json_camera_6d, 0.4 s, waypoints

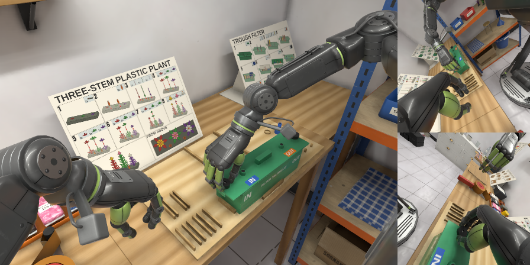R 67 124 678, 1 80 60, -79 37 -49, 19, tips 15 30 124, 21 63 125, 4 64 126, -12 57 122, -27 59 109. L -102 162 474, 1 80 59, -73 41 -54, 20, tips 15 -30 124, 24 -64 126, 6 -65 126, -10 -40 66, -21 -39 60. Base. Camera 614, 0 -80 -60
{"right": {"position": [0.067, 0.124, 0.678], "rotation": [0.609, 0.471, -0.638, -0.793, 0.367, -0.486], "gripper": 0.019, "thumb": [0.015, 0.030, 0.124], "index": [0.021, 0.063, 0.125], "middle": [0.004, 0.064, 0.126], "ring": [-0.012, 0.057, 0.122], "little": [-0.027, 0.059, 0.109]}, "left": {"position": [-0.102, 0.162, 0.474], "rotation": [0.678, 0.433, -0.594, -0.735, 0.406, -0.543], "gripper": 0.020, "thumb": [0.015, -0.030, 0.124], "index": [0.024, -0.064, 0.126], "middle": [0.006, -0.065, 0.126], "ring": [-0.010, -0.040, 0.066], "little": [-0.021, -0.039, 0.060]}, "base": [0.000, 0.000, 0.000]}

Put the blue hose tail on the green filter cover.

{"right": {"position": [0.067, 0.125, 0.678], "rotation": [0.373, 0.557, -0.741, -0.928, 0.227, -0.297], "gripper": 0.004, "thumb": [0.018, 0.055, 0.115], "index": [0.020, 0.050, 0.121], "middle": [0.005, 0.054, 0.123], "ring": [-0.012, 0.057, 0.122], "little": [-0.027, 0.059, 0.109]}, "left": {"position": [-0.102, 0.162, 0.474], "rotation": [0.678, 0.432, -0.594, -0.735, 0.408, -0.542], "gripper": 0.020, "thumb": [0.015, -0.029, 0.124], "index": [0.024, -0.063, 0.126], "middle": [0.006, -0.065, 0.126], "ring": [-0.010, -0.040, 0.066], "little": [-0.021, -0.039, 0.060]}, "base": [0.000, 0.000, 0.000]}
